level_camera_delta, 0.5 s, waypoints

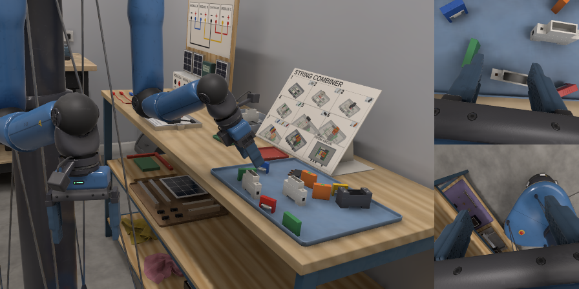R -210 418 674, 9 99 -8, -99 8 -11, 94. L 120 373 1024, 52 82 24, 41 0 -91, 58. Base. Camera 472, 2 32 95, 100 -8 0

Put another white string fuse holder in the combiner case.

R500500500 L500508480499506500500 B500500500
